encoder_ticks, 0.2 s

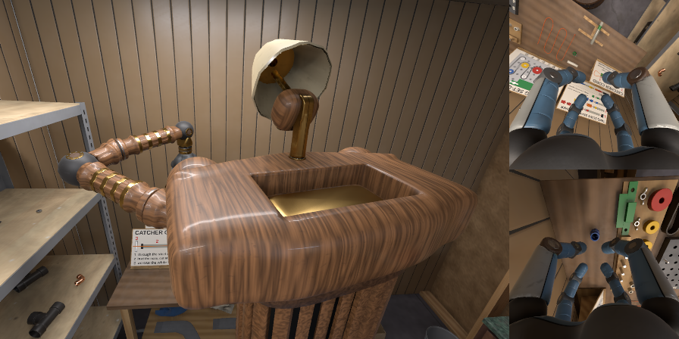R joints 57 71 -100 51 81 -70 -122, 735 -634 166, 0 0 -100, -49 87 0, 46, tips 0 -33 179, 32 0 179, 0 32 179, -33 0 179. L joints 53 97 -79 114 101 -97 31, 614 232 579, 0 1 -100, -86 51 1, 50, tips 0 35 179, 35 0 179, 0 -35 179, -35 0 179. Torso joints 617. Base. Camera -453 298 1127, 86 -33 -39, -33 -94 5
2695,2861,907,2627,2973,1247,658,46,0,-33,179,32,0,179,0,32,179,-33,0,179,2656,3152,1146,3341,3193,943,2399,50,0,35,179,35,0,179,0,-35,179,-35,0,179,617,0,0,2048

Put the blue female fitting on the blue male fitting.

2696,2864,905,2630,2976,1247,660,46,0,-33,179,32,0,179,0,32,179,-33,0,179,2656,3155,1148,3339,3196,943,2398,50,0,34,179,36,0,178,0,-35,178,-36,0,178,599,0,0,2048
